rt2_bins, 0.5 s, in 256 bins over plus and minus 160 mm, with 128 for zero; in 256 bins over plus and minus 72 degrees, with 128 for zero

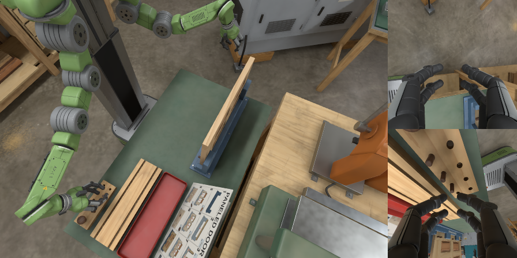R 319 -581 77, 23 44 -87, -89 45 0, 18, tips 18 -17 146, 18 17 146, -18 17 146, -18 -17 146. L 496 390 170, 26 25 -93, 97 -7 25, 35, tips 19 25 146, 18 -26 147, -18 -26 147, -18 25 147. Base. Camera 712 -497 972, -19 38 -91, 88 47 1

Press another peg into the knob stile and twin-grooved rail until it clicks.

0 128 130 128 128 128 128 219 128 128 128 128 128 128 128 128 128 128 128 128 128 128 128 128 128 128 185 128 128 128 128 128 128 128 128 128 128 128 128 128 128 128
